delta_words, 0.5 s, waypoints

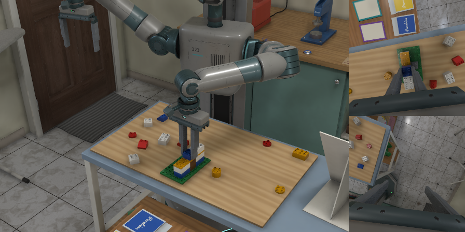R -392 739 1778, 0 100 0, -91 0 41, 128. L 21 928 1293, 0 100 0, -78 0 63, 30. Base. Camera 1009, -2 52 86, 100 3 0

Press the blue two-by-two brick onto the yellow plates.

R right 0 tipaway 0 L left 2 near 1 close 12 B500500500
